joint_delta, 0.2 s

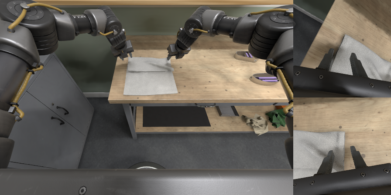R joints 99 16 -111 66 -53 -3 -51, 750 -160 223, 47 12 -87, 23 -97 -1, 44. L joints 101 9 -117 63 -52 -1 -16, 756 124 224, 49 -7 -87, 23 -95 20, 44. Torso joints 735. Base. Head 0 54. Camera 124 0 674, 58 0 -81, 0 -100 0

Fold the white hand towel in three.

R525503483541475522445500 L506507533531444498593500 B500500500
